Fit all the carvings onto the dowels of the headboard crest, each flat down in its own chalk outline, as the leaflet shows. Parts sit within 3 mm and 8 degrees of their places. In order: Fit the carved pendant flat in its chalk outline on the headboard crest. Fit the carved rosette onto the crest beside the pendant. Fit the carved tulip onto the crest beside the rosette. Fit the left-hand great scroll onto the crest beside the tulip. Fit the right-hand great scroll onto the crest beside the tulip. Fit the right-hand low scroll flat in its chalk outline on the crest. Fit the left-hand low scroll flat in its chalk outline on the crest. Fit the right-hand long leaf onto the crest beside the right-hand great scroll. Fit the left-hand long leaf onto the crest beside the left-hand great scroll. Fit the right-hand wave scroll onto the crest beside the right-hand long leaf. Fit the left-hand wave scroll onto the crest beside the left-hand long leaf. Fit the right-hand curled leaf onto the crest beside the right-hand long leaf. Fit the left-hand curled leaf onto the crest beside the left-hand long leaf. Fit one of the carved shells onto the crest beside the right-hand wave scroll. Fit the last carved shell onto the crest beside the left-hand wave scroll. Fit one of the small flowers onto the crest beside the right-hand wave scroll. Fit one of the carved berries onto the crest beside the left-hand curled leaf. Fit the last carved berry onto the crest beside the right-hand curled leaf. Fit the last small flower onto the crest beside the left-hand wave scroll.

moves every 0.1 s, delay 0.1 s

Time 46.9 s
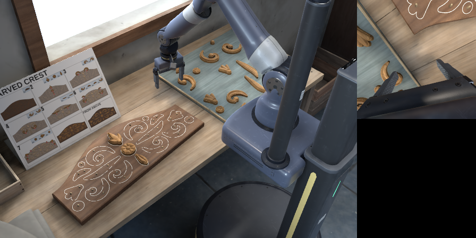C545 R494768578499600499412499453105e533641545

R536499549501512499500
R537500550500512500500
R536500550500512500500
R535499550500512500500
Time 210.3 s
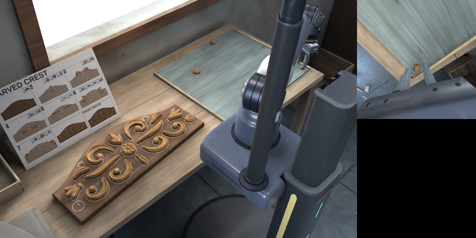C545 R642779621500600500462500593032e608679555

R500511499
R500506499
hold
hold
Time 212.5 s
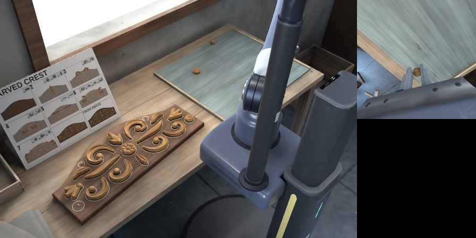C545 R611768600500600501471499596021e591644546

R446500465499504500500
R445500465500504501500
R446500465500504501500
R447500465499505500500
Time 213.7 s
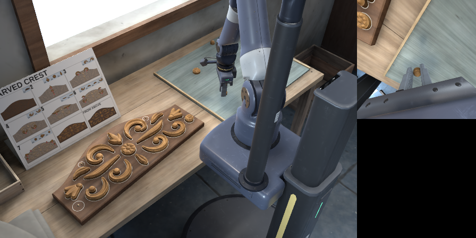C545 R540768553501600501490499599021e546627530

R446500466500504501500
R446500466500504501500
R446500466499504500500
R445500466499504500500
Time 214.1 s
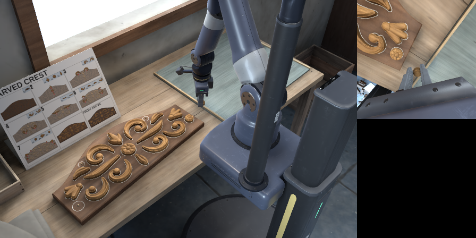C545 R517768537500600501496499600021e528627519

R446499467500504501500
R445499465500505501500
R445500466499505501500
R444500466499504501500
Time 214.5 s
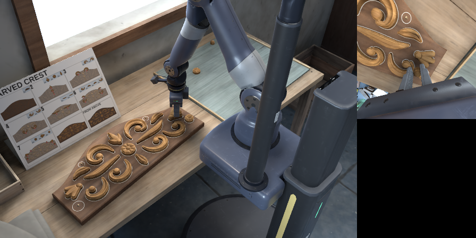C545 R494768522501600501503499600021e515629506

R446499466499504501500
R445499466500504500500
R446499467500504500500
R446499466500504501500
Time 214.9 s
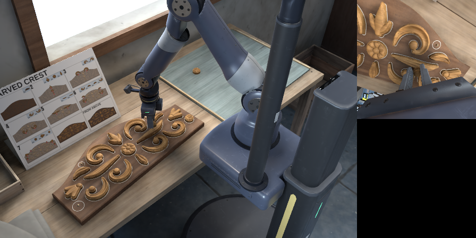C545 R470768507501600501509499600021e504634494

R446499466499504501500
R446499466499504501500
R447499466500504501500
R447499466500504501500
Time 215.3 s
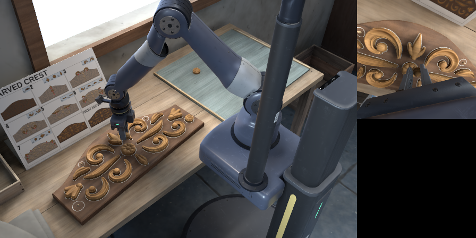C545 R446768491500600500516500599021e495642484

R447501466500504500500
R448504467499504500500
R453508470499504501500
R461509475500504501500
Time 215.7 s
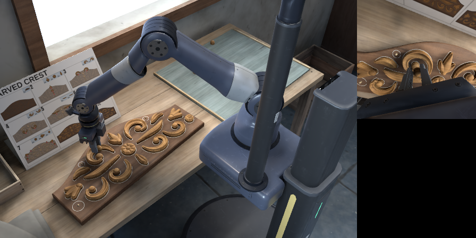C545 R423770476501600500522500598021e485656476

R475507484
R488505492
R496503498
hold
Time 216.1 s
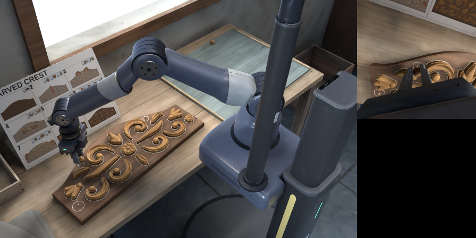C545 R414773469501600500524500597021e482664473

R501499500
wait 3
R502499501
R503499501
hold
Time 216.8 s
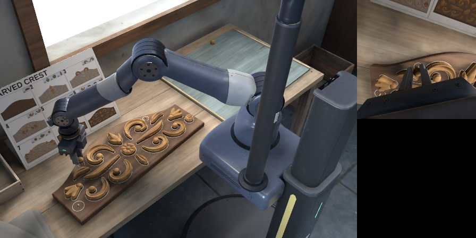C545 R414773469500600500524500597021e482664473

hold
hold
R500501501
R500503501500500501500
R500504501
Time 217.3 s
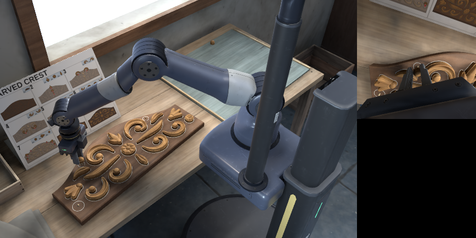C545 R414774470500600500524500597021e482664473

R500504501500501501500
R500504501
R501504501
R501504500
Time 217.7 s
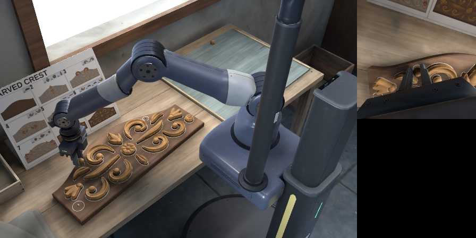C545 R413776470499600500525500597021e481666473

R501505500
R501505500
R501504500
R501502500
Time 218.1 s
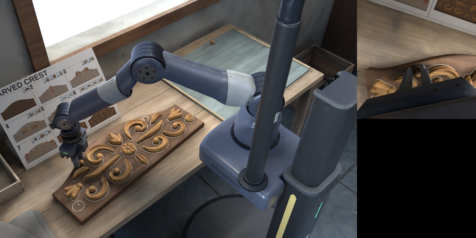C545 R413778470499600500525500597021e481667473

hold
hold
R502500500500500500510
R502500500500500500505
hold
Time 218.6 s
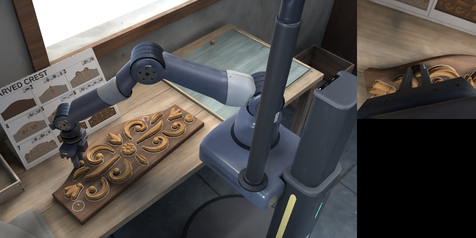C545 R413779470499600500525500597026e481667473

hold
R501499500
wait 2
R501494500
R501488500
R502481501
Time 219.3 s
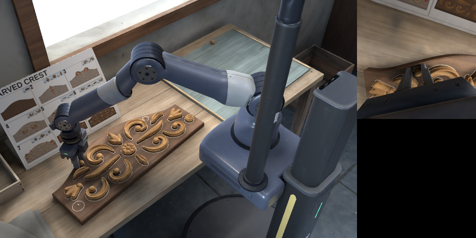C545 R413777470499600500525500597026e481666473

R504478503500500500506
R512480513
R523486524
R533492535500501500500
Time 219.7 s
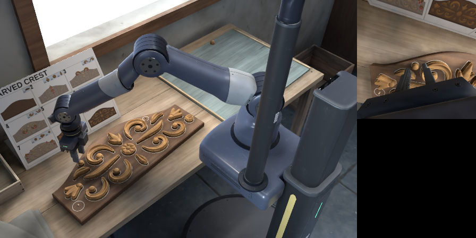C545 R417769474499600500525500597032e485657476

R540497542
R543499545500501500500
R543499546
R542499548500501500500
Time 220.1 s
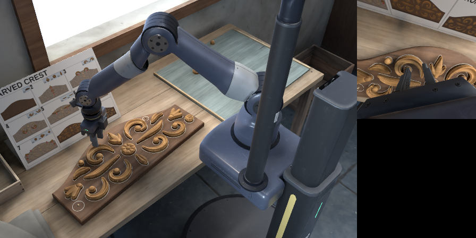C545 R433768492499600500526500596032e493646487

R542500548
R541500548500501499500
R541499549500502499500
R540499549
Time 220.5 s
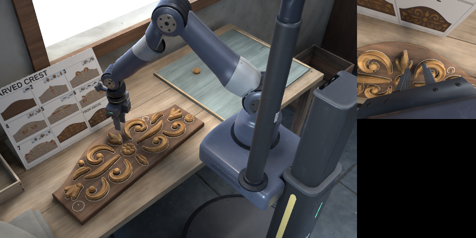C545 R451768514499600499528501596032e500640501

R539499548
R539500548501501500500
R539499549
R540499550500501500500
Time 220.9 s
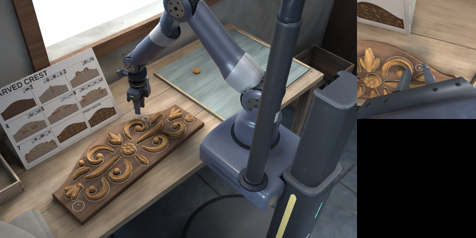C545 R468768536499600500530500596032e509638514

R538499549500502500500
R538500550
R539500551501501499500
R538499550
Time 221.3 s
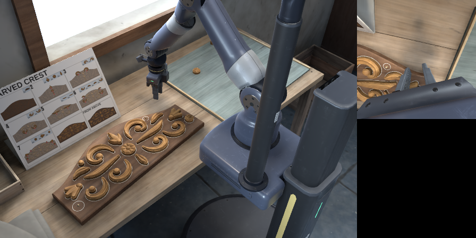C545 R484768558499600499531501595032e519639527

R537499549500501500500
R537499549500502500500
R538499549
R538499550
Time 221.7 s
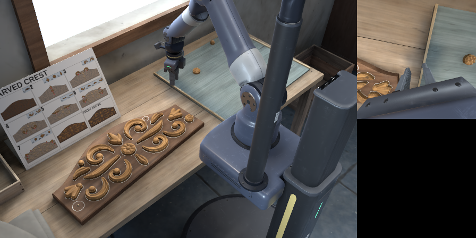C545 R500768580499600499533501594032e530642538

R538500550501501500500
R538499550
R538499549501501499500
R538499550500502499500
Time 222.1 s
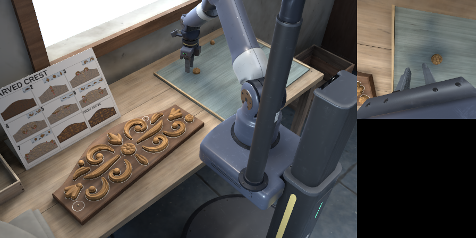C545 R516768602499600500534501594032e540650549

R538499549
R538499549501501500500
R537499547501501500500
R534499542
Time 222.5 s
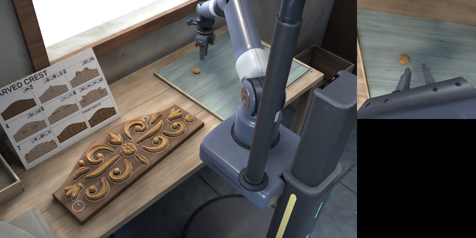C545 R532768625500600500536501593032e549662558

R530499537501501500500
R519499524501501500500
R510499512
hold
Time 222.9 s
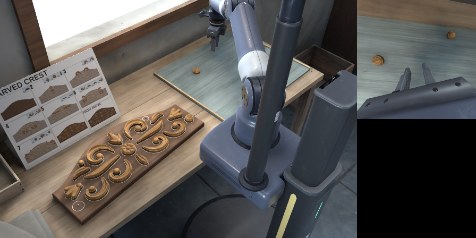C545 R543768639500600499537501593032e554673563

R501499500
hold
hold
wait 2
R499498498
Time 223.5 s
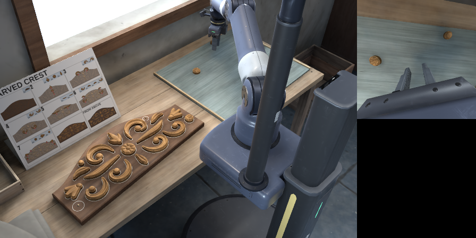C545 R543768639500600500537500593032e554673563

hold
hold
R500500499
hold
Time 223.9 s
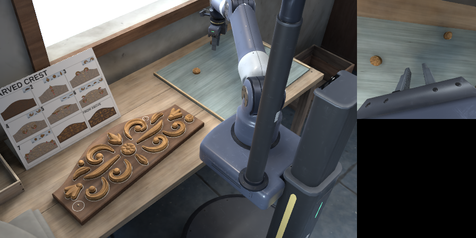C545 R543768639500600500537500593032e554673563

B501499500
B507494500
B519486500
B531476500
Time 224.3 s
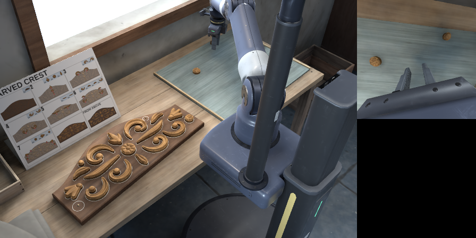C545 R542768643500600500537500593032e554673568

B539470500
B541468501
B538471501
B529478500
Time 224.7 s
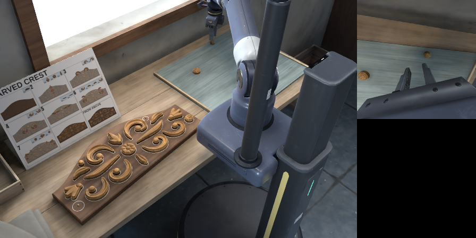C545 R540768665500600500537500593032e552673589

B517487500
hold
hold
hold
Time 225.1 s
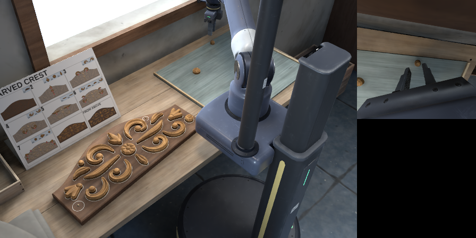C545 R540768670500600500537500593032e551672594

hold
hold
hold
hold
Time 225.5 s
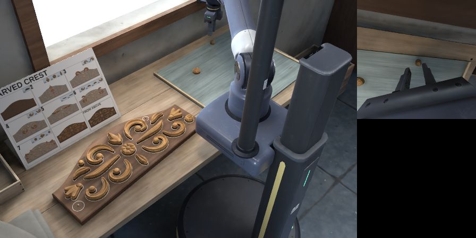C545 R539768670500600500537500593032e551673594

R501510501
R501520502
R501523502
R501519500501500501500
R501518499
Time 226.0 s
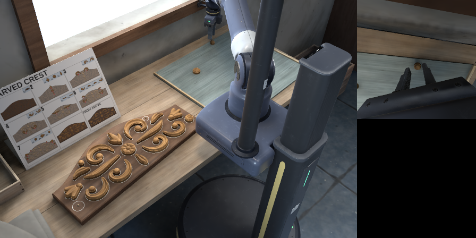C545 R540776671500600500537500593032e551680596

R500515499
R500511499
R500506499
hold
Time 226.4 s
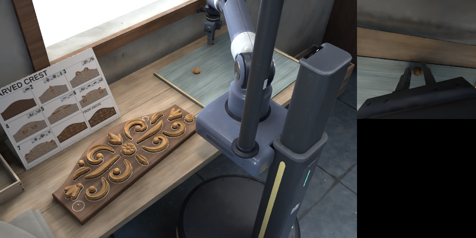C545 R540783671499600500537500593032e551684597

hold
R501498499500500500468
hold
R500499500
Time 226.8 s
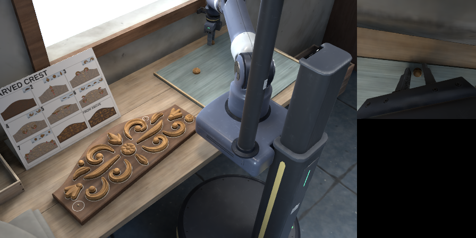C545 R540783671499600500537500593024e551684597

hold
hold
hold
R501492498
R501484498
